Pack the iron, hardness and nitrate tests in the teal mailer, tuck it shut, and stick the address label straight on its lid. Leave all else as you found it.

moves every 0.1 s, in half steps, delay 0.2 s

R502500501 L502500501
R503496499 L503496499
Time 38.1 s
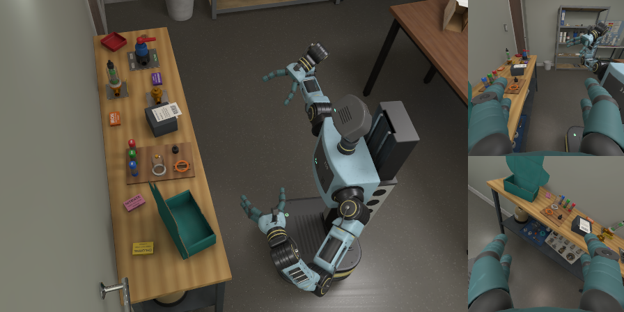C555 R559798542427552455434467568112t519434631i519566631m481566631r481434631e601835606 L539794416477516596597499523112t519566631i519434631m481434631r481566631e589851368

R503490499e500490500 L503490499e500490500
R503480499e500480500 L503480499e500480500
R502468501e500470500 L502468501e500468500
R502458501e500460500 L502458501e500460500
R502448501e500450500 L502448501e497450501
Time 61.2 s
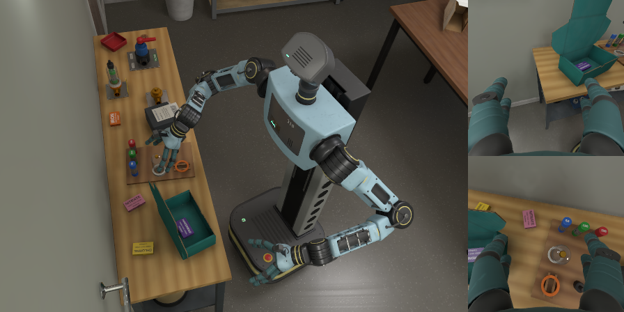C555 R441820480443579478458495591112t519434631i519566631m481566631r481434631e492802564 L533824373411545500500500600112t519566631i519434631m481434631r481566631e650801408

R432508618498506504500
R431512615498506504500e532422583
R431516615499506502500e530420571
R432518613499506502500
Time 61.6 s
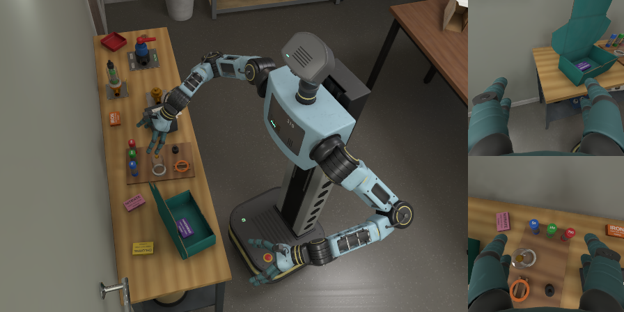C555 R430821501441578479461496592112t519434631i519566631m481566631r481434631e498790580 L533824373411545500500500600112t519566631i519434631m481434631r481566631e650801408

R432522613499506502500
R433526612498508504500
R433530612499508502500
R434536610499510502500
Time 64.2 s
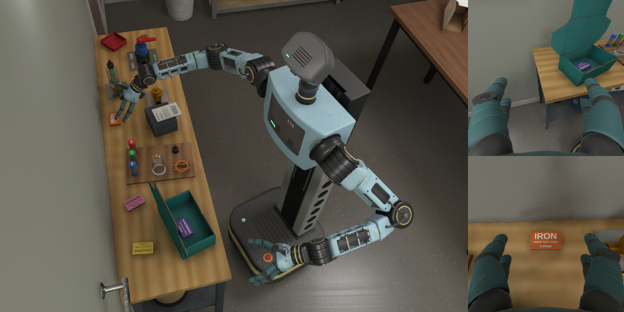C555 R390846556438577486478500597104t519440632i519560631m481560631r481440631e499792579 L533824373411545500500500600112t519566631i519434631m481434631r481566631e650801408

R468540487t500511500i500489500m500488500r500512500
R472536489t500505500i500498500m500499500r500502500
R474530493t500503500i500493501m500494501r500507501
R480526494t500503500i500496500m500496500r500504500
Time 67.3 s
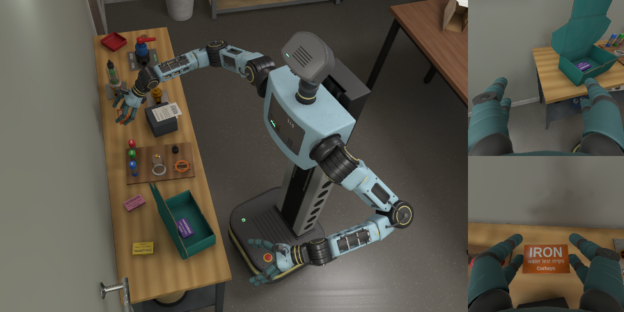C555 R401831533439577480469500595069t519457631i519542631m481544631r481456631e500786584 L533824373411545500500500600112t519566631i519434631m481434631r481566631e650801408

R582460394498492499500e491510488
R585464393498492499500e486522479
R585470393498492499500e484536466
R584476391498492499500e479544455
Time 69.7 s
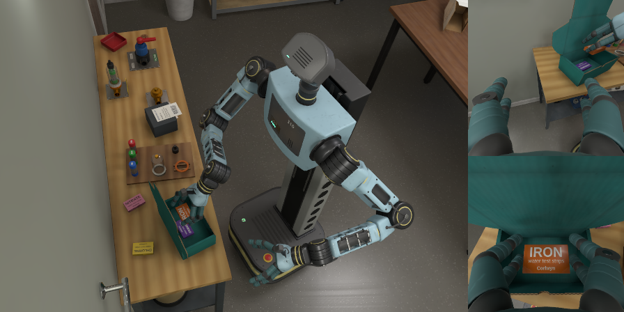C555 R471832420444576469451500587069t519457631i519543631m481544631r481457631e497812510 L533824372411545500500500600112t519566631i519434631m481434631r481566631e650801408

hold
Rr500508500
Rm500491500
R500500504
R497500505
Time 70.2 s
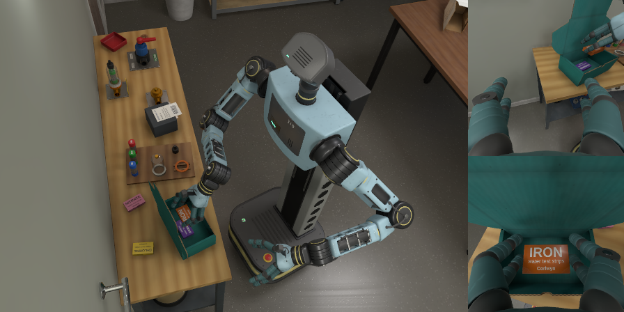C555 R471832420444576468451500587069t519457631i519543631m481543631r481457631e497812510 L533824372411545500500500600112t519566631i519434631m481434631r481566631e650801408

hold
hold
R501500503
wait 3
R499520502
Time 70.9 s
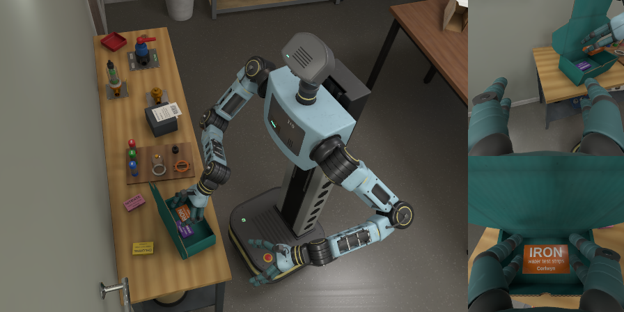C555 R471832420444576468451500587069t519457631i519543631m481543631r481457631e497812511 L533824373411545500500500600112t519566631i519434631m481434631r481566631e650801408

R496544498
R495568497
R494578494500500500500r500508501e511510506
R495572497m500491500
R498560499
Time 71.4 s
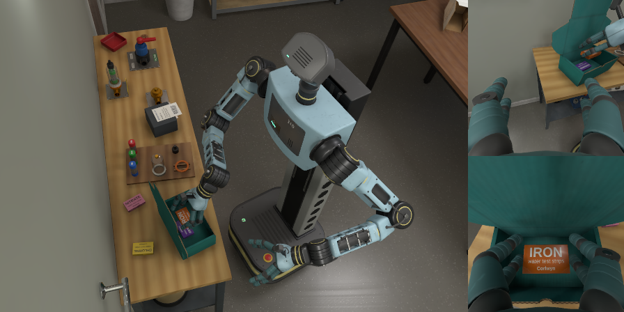C555 R470841419444577468451500587069t519457631i519543631m481543631r481457631e499814512 L533824373411545500500500600112t519566631i519434631m481434631r481566631e650801408

R499546502r500509500
R501532503m500491500
R501520503
hold
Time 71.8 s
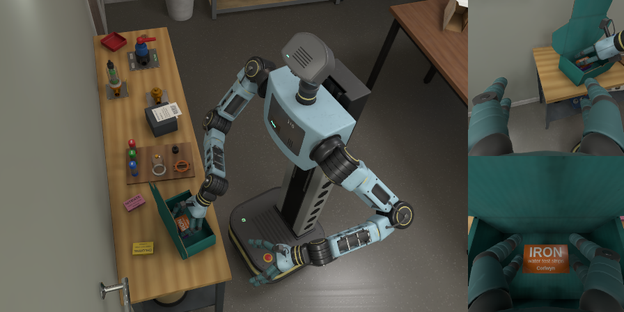C555 R469851419444577469451500587069t519457631i519543631m481543631r481456632e500816512 L533824373411545500500500600112t519566631i519434631m481434631r481566631e650801408

hold
hold
R501500503t500494500i500506500m500497501r500503500
R501502503t500490500i500510500m500502502r500498501
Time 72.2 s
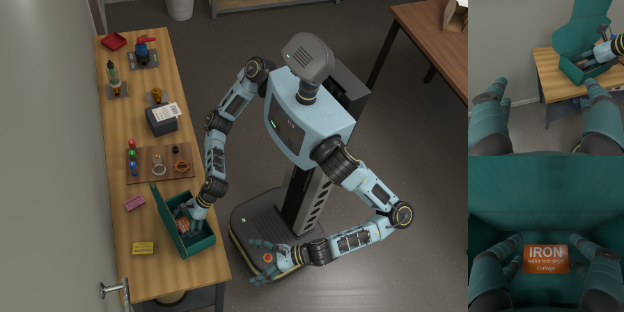C555 R469853419444577468451500587069t519457631i519543631m481543631r481457632e501816513 L533824373411545500500500600112t519566631i519434631m481434631r481566631e650801408

R501500503m500504501r500496500
R499496502m500505501r500495500
R499490502m500506500r500494500
R501480503m500505499
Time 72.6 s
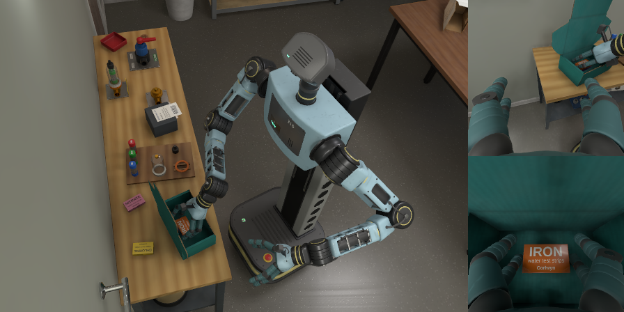C555 R469853419444577468451500587087t519448631i519551631m481547632r481453632e501816513 L533824373411545500500500600112t519566631i519434631m481434631r481566631e650801408

R501462503m500504499r500496500
R501444503r500497499e486488492
R501440503e485486490
R501446503m500501499e487486491
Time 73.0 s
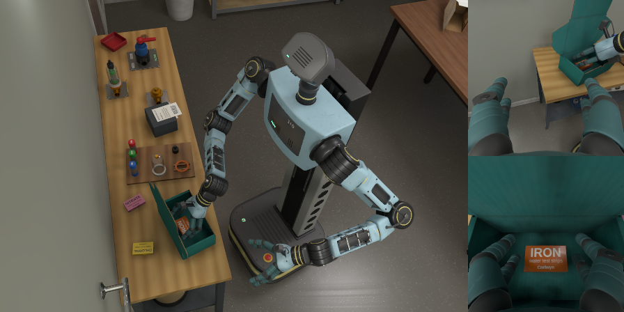C555 R469848419444577468451500587088t519448631i519552631m481552632r481448632e500815512 L533824373411545500500500600112t519566631i519434631m481434631r481566631e650801408

R501466503
hold
hold
hold
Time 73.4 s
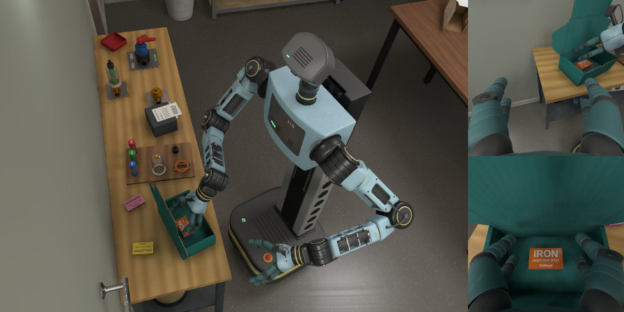C555 R469841419444577468451500587088t519448631i519552631m481553631r481447631e498813511 L533824373411545500500500600112t519566631i519434631m481434631r481566631e650801408

hold
R490482522501498498500t500512500i500489500m500488500r500512500
R479464543502496496500m500487500
R466442568505494496500t500511500i500489500m500488500r500512500
R457432584506492494500t500501500i500497500m500496500r500503500e460484562
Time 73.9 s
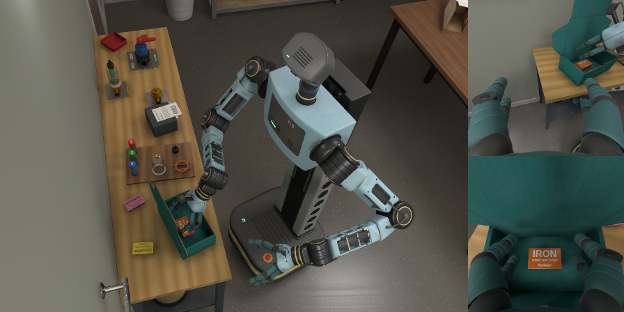C555 R468838422445577468450500586073t519456631i519545631m481545631r481455631e497813514 L533824372411545500500500600112t519566631i519434631m481434631r481566631e650801408

R450424593506492494500t500506500i500491500m500491500r500509500e457478568
R445422598507492492500t500501500i500498500m500498500r500502500e458472570
R442422598507492492500t500505500i500493500m500493500r500507500e461470568
R439426597508490493500t500500499i500500499m500501500r500499500e465466565
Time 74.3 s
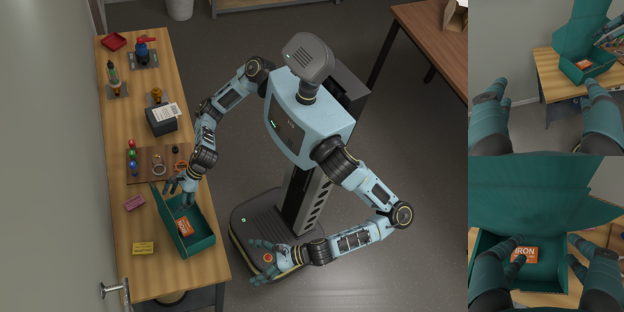C555 R459824439451581468445500583060t519462631i519538631m481537631r481462631e490810526 L533824373411545500500500600112t519566631i519434631m481434631r481566631e650801408

R434430596508490493500t500500499r500499500e468464564
R427434593508490493500t500499500i500502500
R413442585507488490500r500499500
R402458572507488490500
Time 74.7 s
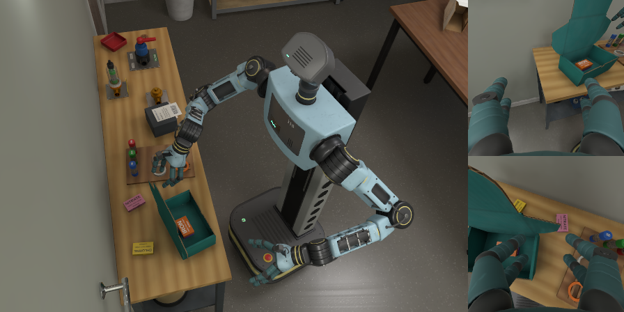C555 R447812455456584468440499580060t519462631i519538631m481537631r481462631e485804537 L533824373411545500500500600112t519566631i519434631m481434631r481566631e650801408

R392484544507488490500
R391512512509488491500
R400540475508488493500
R413560446507490492500
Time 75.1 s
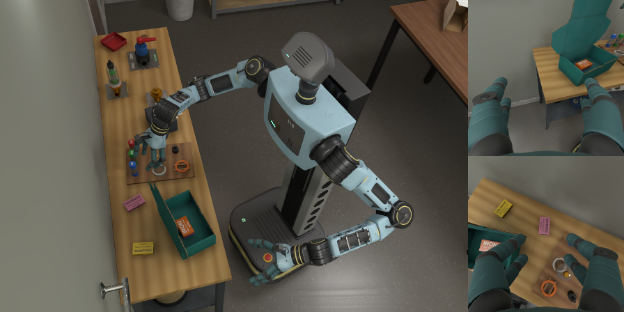C555 R431810463464588469434499575060t519462631i519538631m481538631r481462631e481798540 L533824373411545500500500600112t519566631i519434631m481434631r481566631e650801408

R430576428506492494500
R446584419505492496500
R464588419505492498500
R481588430505492498500
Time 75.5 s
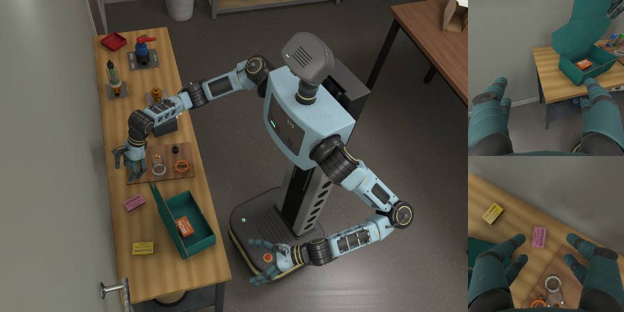C555 R417822452471591471430500571060t519462631i519538631m481538631r481462631e478794526 L533824373411545500500500600112t519566631i519434631m481434631r481566631e650801408

R503576461504494497500
R522564494504494497500
R530550516
R526540523
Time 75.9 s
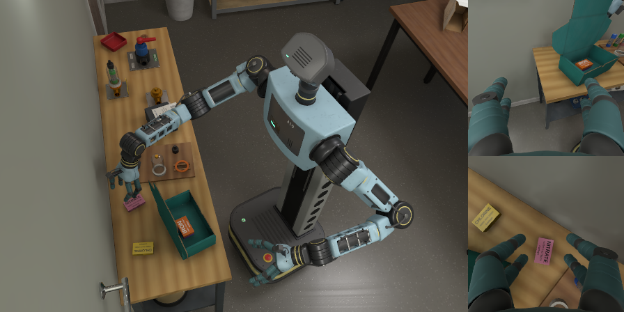C555 R416836444475593472427500568060t519462631i519538631m481538631r481462631e480794516 L533824372411545500500500600112t519566631i519434631m481434631r481566631e650801408

R517526518e503516524
hold
hold
R502500501
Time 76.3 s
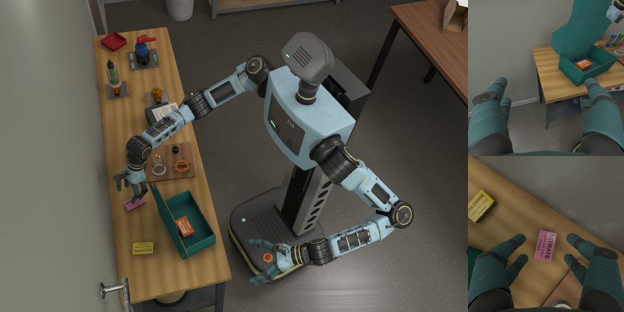C555 R419841447475593472426500567060t519462631i519538631m481538631r481462631e481798521 L533824373411545500500500600112t519566631i519434631m481434631r481566631e650801408

hold
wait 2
R498518499
R497538496
R497554494
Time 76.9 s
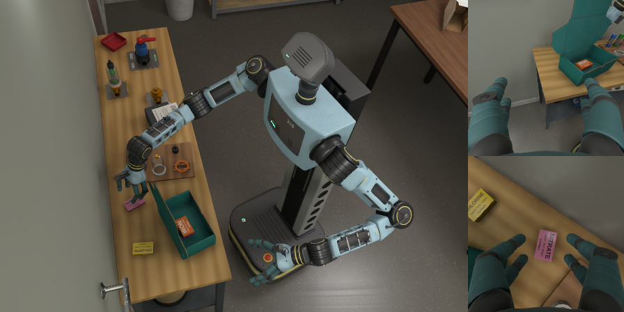C555 R419842446475593472426500567060t519462631i519538631m481538631r481462631e481798520 L533824373411545500500500600112t519566631i519434631m481434631r481566631e650801408

R495556493
R495554493
R496548495
R497540496
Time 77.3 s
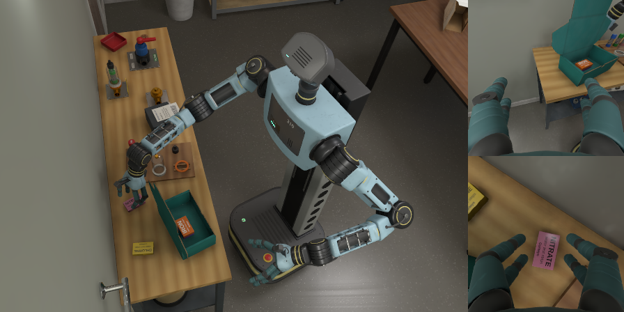C555 R418853445475593473426500567060t519462631i519538631m481538631r481462631e483799517 L533824373411545500500500600112t519566631i519434631m481434631r481566631e650801408

R496532498
R498520499
hold
hold
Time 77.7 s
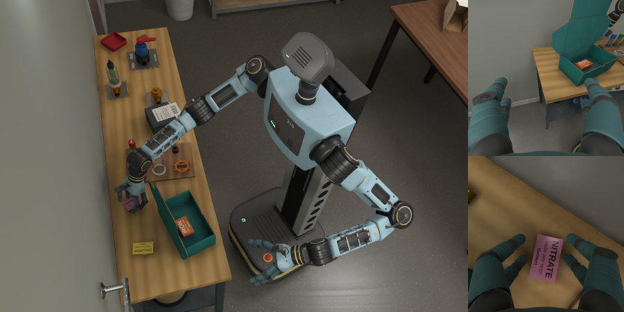C555 R417858444475593473426500567060t519462631i519538631m481538631r481462631e484799514 L533824373411545500500500600112t519566631i519434631m481434631r481566631e650801408

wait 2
Rt500505500i500490500m500495500r500505500
hold
Rt500505500i500495500m500495500r500505500
Rt500505500i500496500m500495500r500505500
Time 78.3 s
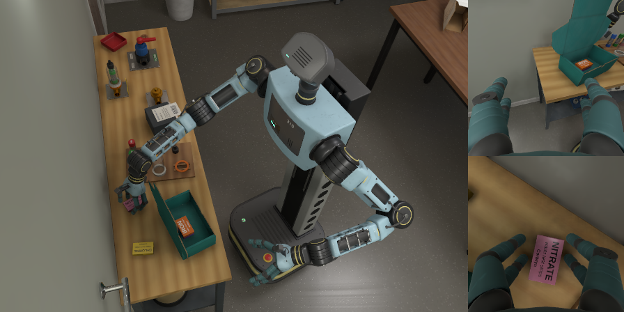C555 R417859444475593472426500567054t519464631i519534631m481536631r481464631e484800514 L533824373411545500500500600112t519566631i519434631m481434631r481566631e650801408

Rt500505500m500495500r500505500
Rt500501500m500498500r500502500
Rt500504499i500492498m500493499r500507499
Rt500506499i500488498m500489498r500511498
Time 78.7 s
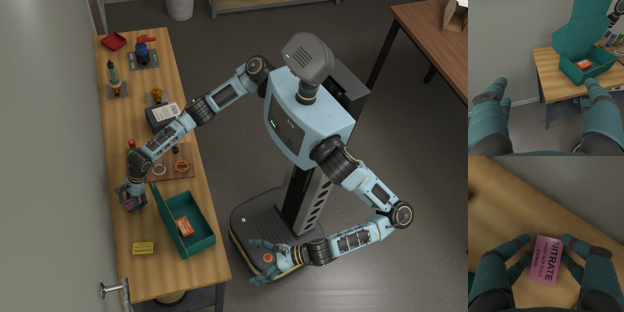C555 R417859444475593472426500567043t519470631i519529631m481531631r481469631e484800514 L533824373411545500500500600112t519566631i519434631m481434631r481566631e650801408

Rt500506499i500490498
Rt500499501i500504501m500499500r500502500
Rt500497501
Ri500508501
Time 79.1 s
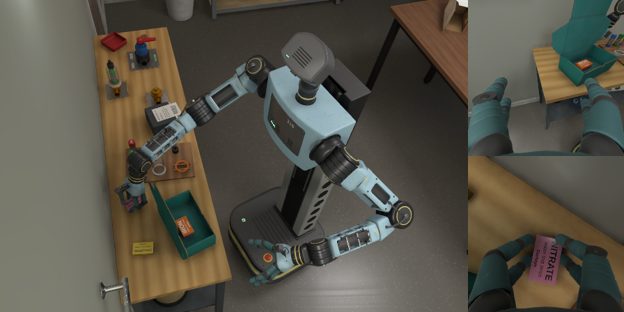C555 R417859444475593472426500567028t519476630i519519630m481529631r481471631e484800514 L533824373411545500500500600112t519566631i519434631m481434631r481566631e650801408

Rm500498500
Rm500497500r500503500
R503484504
R504460505m500496500
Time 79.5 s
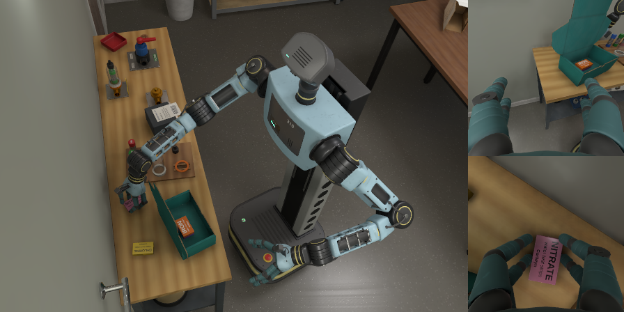C555 R417859444475593472426500567039t519472631i519528631m481530631r481470631e484800514 L533824373411545500500500600112t519566631i519434631m481434631r481566631e650801408

R503434511498498499500r500504499
R500422521494492494500m500496499
R497414539491488491500m500496499
R495406561489484487500m500495499r500504499
